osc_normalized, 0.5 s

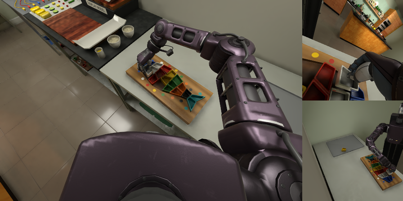R 477 77 71, -2 3 -100, -54 84 3, 0, tips 13 34 104, 19 44 106, 6 45 104, -9 36 47, -18 35 43. Base. Camera 111 5 501, 41 4 -91, 11 -99 0

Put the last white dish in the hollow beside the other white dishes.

[-0.001, 0.002, -0.133, -0.006, 0.021, 0.028, 1.00, 0.000, 0.000, 0.000, 0.000, 0.000, 0.000, 0.000, 0.000, 0.000, 0.000, 0.000, 0.000, 0.000, 0.000, 0.000, 0.000, 0.000, 0.000]
